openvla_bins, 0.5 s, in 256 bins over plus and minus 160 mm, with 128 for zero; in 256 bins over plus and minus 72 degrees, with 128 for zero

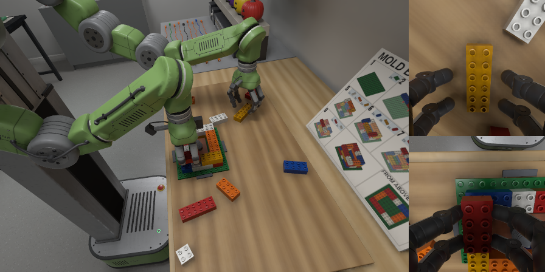R -46 56 612, 9 69 72, -17 -70 69, 24, tips 19 -20 145, 18 21 146, -18 21 145, -18 -20 145. L 151 -115 785, 9 69 72, -77 -41 49, 50, tips 18 33 146, 18 -33 146, -18 -33 147, -18 33 147. Base. Camera 1356, -9 -69 -72

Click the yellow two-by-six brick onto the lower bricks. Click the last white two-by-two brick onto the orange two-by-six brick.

131 139 141 128 128 128 20 128 128 128 128 128 128 128 128 128 128 128 128 128 128 128 128 128 128 101 128 128 128 128 128 128 128 128 128 128 128 128 128 128 128
